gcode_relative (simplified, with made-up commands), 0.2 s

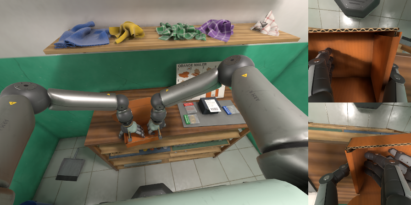R 491 -64 839, 17 1 -98, -15 99 -1, 24, tips 0 -24 143, 23 21 145, 0 18 145, -23 19 145. L 480 96 817, 1 -1 -100, -5 100 -1, 126, tips 0 76 145, 23 -74 147, 0 -74 146, -23 -74 147. Base. Head -7 48. Camera 132 -9 1505, 66 -8 -74, -12 -99 0

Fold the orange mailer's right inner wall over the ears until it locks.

T1 G91 G1 X0.6 Y-2.7 Z-1.4 A0.0 B0.0 C0.0 S4.6
T1 M100 (thumb) 0.0 3.8 -0.2
T1 M100 (index) 0.0 -3.7 -0.6
T1 M100 (middle) 0.0 -2.6 -0.4
T1 M100 (ring) 0.0 -3.3 -0.2
T2 G91 G1 X0.0 Y0.0 Z0.0 A0.0 B0.0 C0.0 S117.1
